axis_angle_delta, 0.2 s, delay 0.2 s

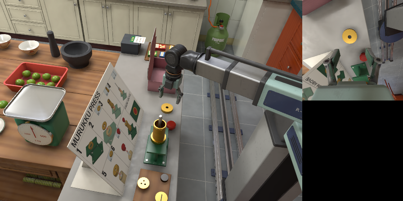R -271 -556 98, 1 0 -100, 31 95 0, 72. Base. Camera 506 -571 826, -71 -6 -70, -14 99 5

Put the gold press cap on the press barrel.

position: -1.9 -0.5 -4.0; rotation: 0.00 0.11 0.99 6.8
base: 0.0 0.0 0.0
